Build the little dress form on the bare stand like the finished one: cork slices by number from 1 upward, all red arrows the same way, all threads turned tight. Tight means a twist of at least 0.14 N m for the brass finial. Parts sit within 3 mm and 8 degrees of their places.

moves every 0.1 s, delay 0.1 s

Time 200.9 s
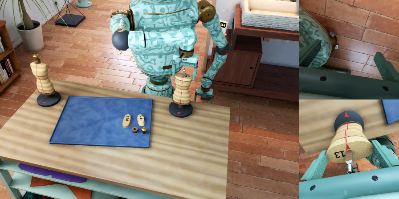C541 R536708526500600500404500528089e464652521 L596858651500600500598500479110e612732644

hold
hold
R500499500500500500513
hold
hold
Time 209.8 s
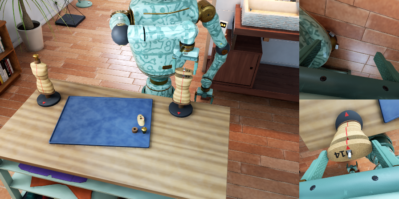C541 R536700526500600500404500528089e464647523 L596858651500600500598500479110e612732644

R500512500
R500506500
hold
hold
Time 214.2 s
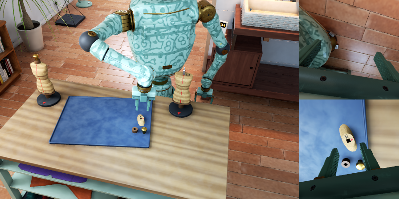C541 R484744505492600500600508504044e427657526 L596858651500600500598500479110e612732644

R496514499499490500500
R499506500
hold
hold
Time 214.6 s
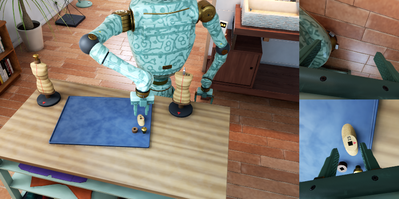C541 R483749504492600498598508517044e426660526 L596858651500600500598500479110e612732644

R500506500
R500513499
R500516499
R500515499
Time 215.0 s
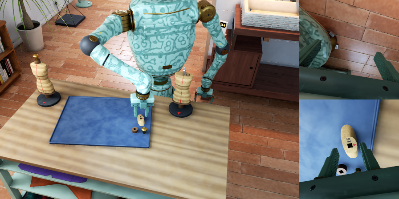C541 R483753504492600498598508516044e427662525 L596858651500600500598500479110e612732644

R500513500
R500511501
R500506500
R500502500
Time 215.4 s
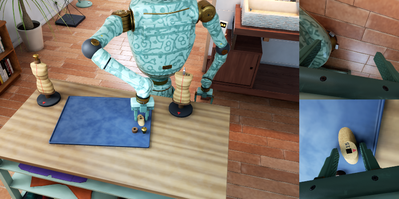C541 R483759504492600498598509516044e428665525 L596858651500600500598500479110e612732644

hold
R500499501500500500483
hold
hold
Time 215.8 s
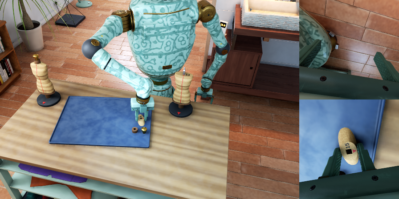C541 R483759504492600498598508516033e429666525 L596858651500600500598500479110e612732644

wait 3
R500488500500501500500
R502474502500504500500
R508464506501513500500
R515459511501523500500
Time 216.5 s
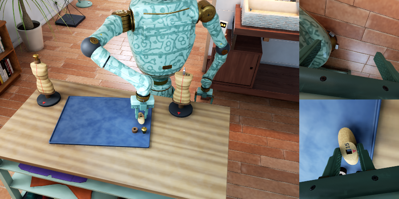C541 R483751505492600499599508511033e427661525 L596858651500600500598500479110e612732644

R519458513500529500500
R520459514500531500500
R520459514501532500500
R520459514501532500500
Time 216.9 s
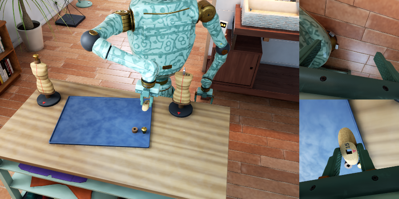C541 R492733510492600502594508467033e430653525 L596858651500600500598500479110e612732644

R521459514500531500500
R521460514500531500500
R520460514500532500500
R520459513500532500500e512481502
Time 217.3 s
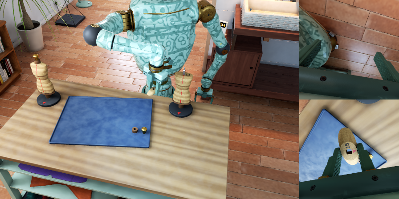C541 R500717515494600505572508431033e433648525 L596858651500600500598500479110e612732644

R521459513501532500500e514479503
R521460514501532500500e512482503
R522465515500532500500
R522470515500532500500
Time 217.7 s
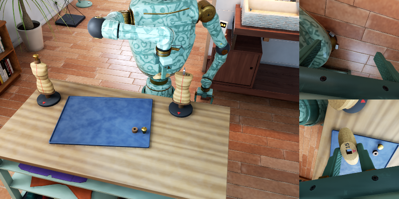C541 R509698521497600508530508405033e439639526 L596858651500600500598500479110e612732644

R523480515500530500500
R523490515500527500500
R519499512500521500500
R513503508500514499500
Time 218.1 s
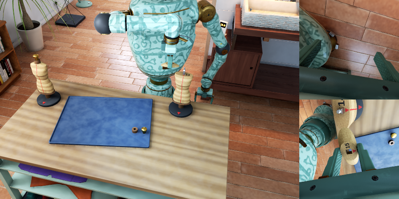C541 R520689528501600508485508401033e447636526 L596858651500600500598500479110e612732644

R506503505500507499500
R502501502
hold
hold
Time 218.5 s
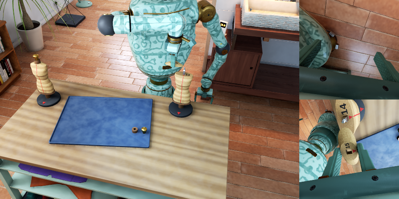C541 R523690530502600508472508404033e450637526 L596858651500600500598500479110e612732644

R506500498
R514499496
R521499494
R524500494
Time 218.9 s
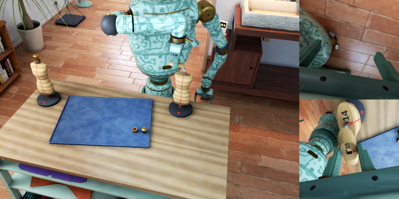C541 R528690529502600508472508404033e453637525 L596858651500600500598500479110e612732644

R521500495
R515499496
R507499498
hold
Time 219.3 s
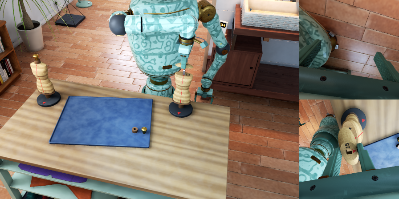C541 R536690527502600508472508404033e462637526 L596858651500600500598500479110e612732644

hold
hold
hold
R500501500
R500502499
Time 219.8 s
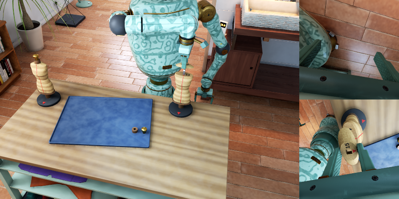C541 R536690526502600508472508404033e462637526 L596858651500600500598500479110e612732644

R500504499
R500505500
R500505501
R499505501
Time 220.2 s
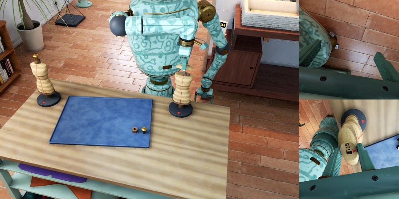C541 R536692526502600508472508404033e462638525 L596858651500600500598500479110e612732644

R499505500
R500505500
R500505500
R500505500
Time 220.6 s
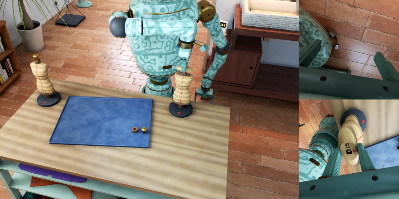C541 R536695526502600508472508404033e462639525 L596858651500600500598500479110e612732644

R500505500
R500506501
R500506501
R499504500
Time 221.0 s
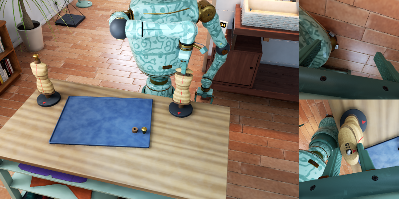C541 R536697526502600508472508404033e462640524 L596858651500600500598500479110e612732644

hold
hold
hold
R500503500
R500506500
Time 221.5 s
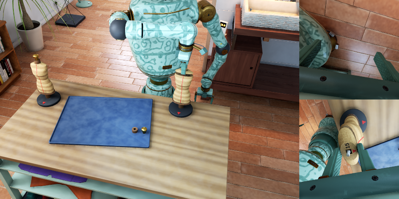C541 R536698526502600508472508404033e462641524 L596858651500600500598500479110e612732644

R500508500
R500507500
R500504501
hold
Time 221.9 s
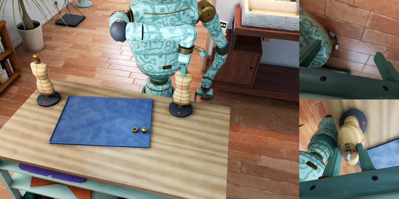C541 R536701526502600508472508404033e462643523 L596858651500600500598500479110e612732644

hold
hold
R499500500500500500512
hold
hold
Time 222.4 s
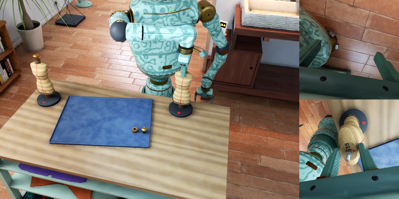C541 R536701526502600508472508404045e462643523 L596858651500600500598500479110e612732644

hold
R499494501
R496483501
R483481502499500499500
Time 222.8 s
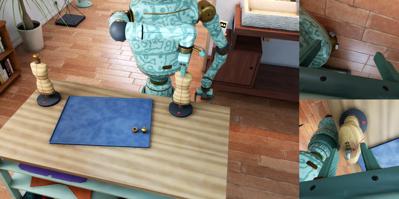C541 R535698526502600508472508404045e461641524 L596858651500600500598500479110e612732644

R464487503499498497500
R454501495498493493500
R457519480496488488500
R462531470496485485497
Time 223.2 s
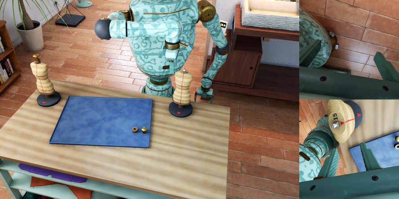C541 R520697525510599505480507402045e446641524 L596858651500600500598500479110e612732644

R464534467497483484500
R465533467498483483500
R465533467499484483500
R466533467499484483500
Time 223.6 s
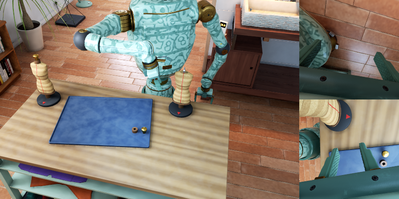C541 R502714508536593508510505401042e415660531 L596858651500600500598500479110e612732644

R466532467500483483500
R466533467502483484497
R466535468502484485497
R470537472502486488500
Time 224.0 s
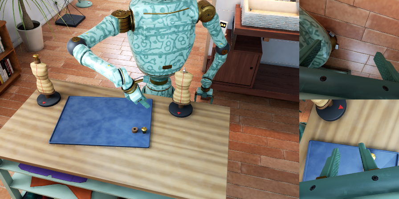C541 R489727496553583520532502405039e409669535 L596858651500600500598500479110e612732644

R476540477501488493500
R482537483500491497500
R488528489499495499500
R494516494499497500500
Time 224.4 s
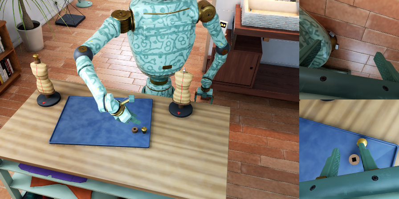C541 R478744487557576530547500412039e415679532 L596858651500600500598500479110e612732644

R498506498
hold
hold
hold
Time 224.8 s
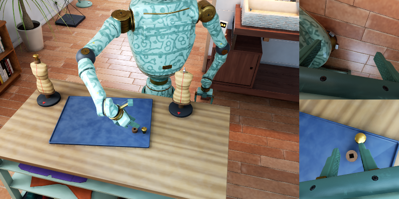C541 R477747486556576531548500412039e418681531 L596858651500600500598500479110e612732644

R499507500
R499514500500501500500
R500516500
R500515500
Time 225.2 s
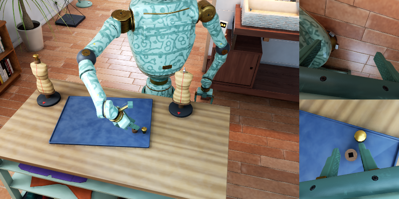C541 R477752486557576531547500412039e419683531 L596858651500600500598500479110e612732644

R500514501
R500512501
R500507500
hold
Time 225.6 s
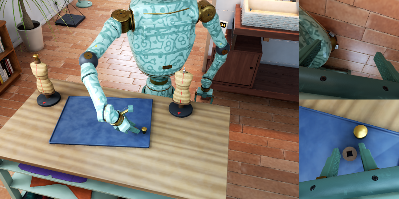C541 R477757486557576531548500412039e421686531 L596858651500600500598500479110e612732644

hold
R500499501500500500483
hold
hold
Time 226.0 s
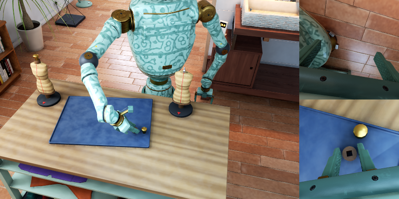C541 R477757486557577531548500412028e421686531 L596858651500600500598500479110e612732644

hold
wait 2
R500488500
R502475501500501500500
R507463505500505500500
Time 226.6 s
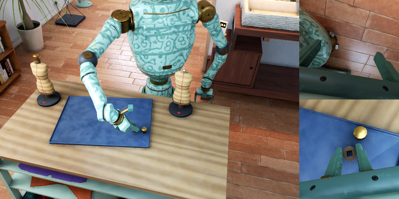C541 R477752486557577530547500412027e419683531 L596858651500600500598500479110e612732644

R514453510500509500500
R520448515500514500500e473475513
R525448518500517500500
R527448519501518499500
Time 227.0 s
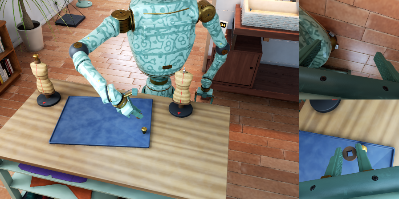C541 R484733490560577520531499405027e410676535 L596858651500600500598500479110e612732644

R527448518501518499500
R527448518501518500500
R528449519501518500500
R530451520501517500500
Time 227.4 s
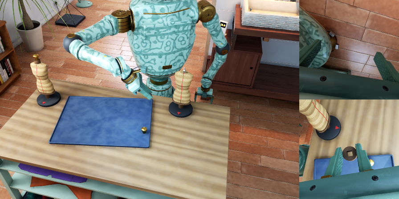C541 R497710498564577502504500400027e403667540 L596858651500600500598500479110e612732644

R532454522500516499500
R537461525500514500500
R541468528501511500500e526477483
R545476530501508500500e533476481
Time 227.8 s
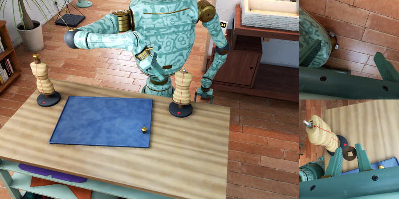C541 R515689510562577487480499402027e411656535 L596858651500600500598500479110e612732644

R547483532500506499500
R546489531500505499500
R540496528500504500500
R526507518
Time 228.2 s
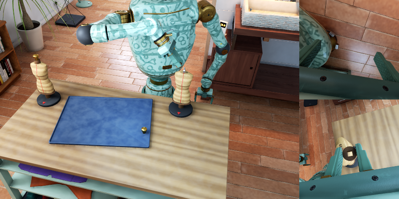C541 R535684523561577482472499404027e429648527 L596858651500600500598500479110e612732644

R511514508
R502510502501500499500
hold
R500500500
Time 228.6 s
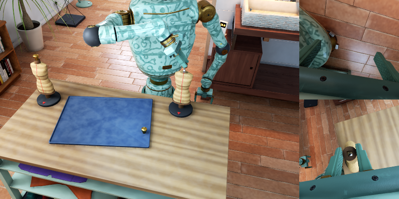C541 R538688525562577482472500404027e432650525 L596858651500600500598500479110e612732644

hold
hold
R499500500498501498500
R499499500496502496500
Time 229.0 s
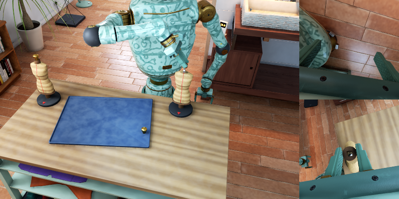C541 R538688525562576482472500404027e432650525 L596858651500600500598500479110e612732644

R499498500495502495500
R500498500494501495500
R500498501495501496500
R500499501497501497500
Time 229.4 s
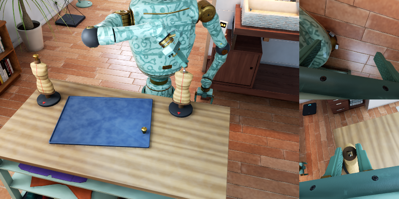C541 R538687525567569474469494405027e430651526 L596858651500600500598500479110e612732644

R500499500498500498500
R500500500499500499500
hold
hold
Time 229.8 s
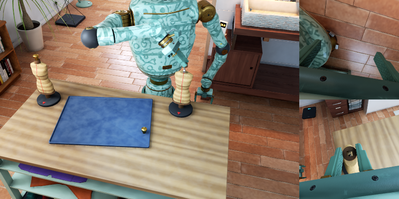C541 R538687525568567472468493405027e429652526 L596858651500600500598500479110e612732644

R500501502
R501504502
R501508501
R501510500
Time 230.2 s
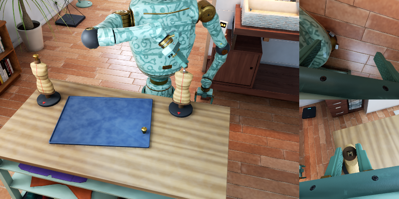C541 R538689526568568472469493405027e430653525 L596858651500600500598500479110e612732644

R500510500e499504499
R500510501e501501500
R500510501e500504499
R500509500
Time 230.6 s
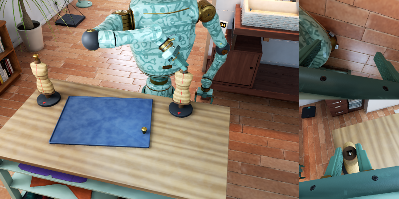C541 R538694526568567472469493405027e430655525 L596858651500600500598500479110e611732644

R500506500
R500501500
hold
hold
R500500500500500500513
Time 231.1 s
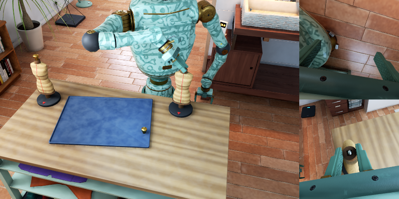C541 R538695526568568472469493405027e430656525 L596858651500600500598500479110e612732644

hold
hold
hold
R495496502
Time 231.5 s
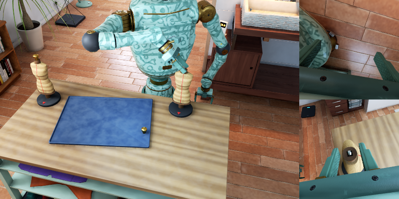C541 R538696526568568472469493405040e430656525 L596858651500600500598500479110e612733644

R486489505
R474486505501496502500
R463490503502490506500
R461501497503483510500
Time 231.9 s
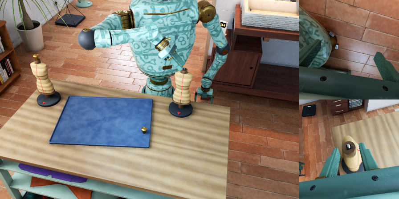C541 R530691527568570476473493404040e419654530 L596858651500600500598500479110e612733644

R466516489503477514500
R472525482503474515500
R475528477502473515500
R476528475499473516500
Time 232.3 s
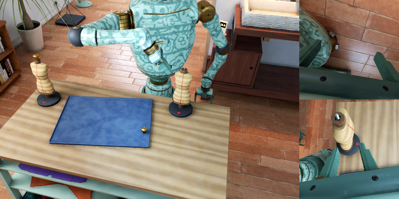C541 R515699521556583500508495400040e413655533 L596858651500600500598500479110e612733644

R477528473496473516500
R478528471495473515500
R478529469493473515500
R478529468491473515500
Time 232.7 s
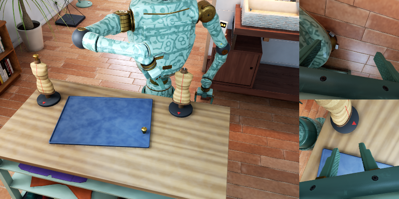C541 R506710511536592514544497410040e419655530 L596858651500600500598500479110e612733644

R479528468490473514500e524492491
R479529467489473512500
R478531466487472511500
R478537468488473509500
